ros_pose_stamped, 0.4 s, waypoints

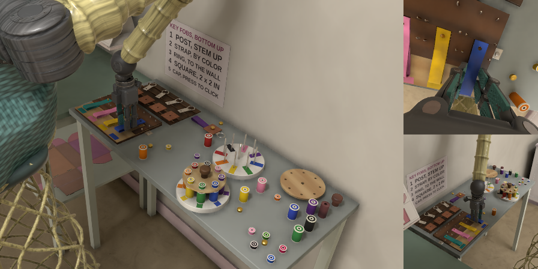R 530 42 49, -1 -5 -100, -16 -99 6, 26. Base. Camera -363 -900 905, 68 46 -57, 60 -79 7
pose: {position: {x: 0.5304, y: 0.0418, z: 0.0494}, orientation: {x: 0.996, y: -0.080, z: -0.005, w: 0.028}}
gripper: {position: 0.0264}
base: {forward: 0.0000, left: 0.0000, turn_left: 0.000}

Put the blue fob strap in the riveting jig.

pose: {position: {x: 0.5307, y: 0.0414, z: 0.0395}, orientation: {x: 0.996, y: -0.080, z: -0.005, w: 0.028}}
gripper: {position: 0.0255}
